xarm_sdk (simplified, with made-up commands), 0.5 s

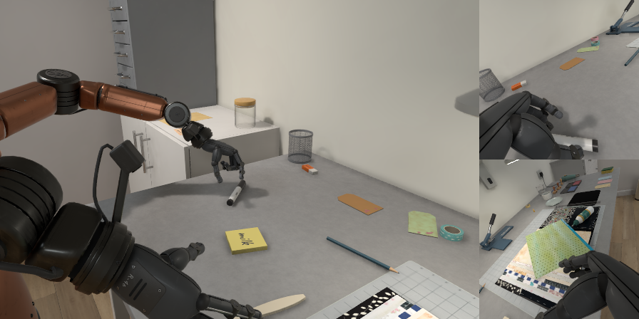R 536 -59 192, 48 73 -48, 66 -66 -36, 81, tips 13 -10 103, 18 89 104, 3 90 105, -11 90 102. L 481 506 65, 23 -47 -85, -89 -45 0, 30, tips 12 -10 104, 13 -69 106, 5 -36 63, -9 -33 55. Camera 583 -371 454, -8 93 -36, 100 8 -1
right.set_servo_cartesian([535.6, -58.8, 191.7, -143.3, -53.0, 13.9])
right.set_gripper_position(850)
right.move_thumb(12.5, -10.3, 103.3)
right.move_index(17.8, 89.0, 104.3)
right.move_middle(3.3, 89.6, 105.3)
right.move_ring(-10.6, 89.9, 102.2)
left.set_servo_cartesian([481.4, 505.6, 64.8, 179.8, -31.5, -63.2])
left.set_gripper_position(316)
left.move_thumb(12.1, -10.0, 104.4)
left.move_index(12.8, -68.8, 105.6)
left.move_middle(5.5, -36.3, 62.7)
left.move_ring(-8.6, -33.4, 55.5)

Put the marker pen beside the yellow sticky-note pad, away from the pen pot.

right.set_servo_cartesian([535.7, -59.1, 191.6, -143.3, -53.0, 13.9])
left.set_servo_cartesian([492.7, 526.5, 57.3, 180.4, -31.5, -83.9])
left.set_gripper_position(315)
left.move_thumb(12.2, -9.8, 104.4)
left.move_index(12.6, -68.3, 105.8)
left.move_middle(5.5, -36.3, 62.8)
left.move_ring(-8.6, -33.6, 55.1)
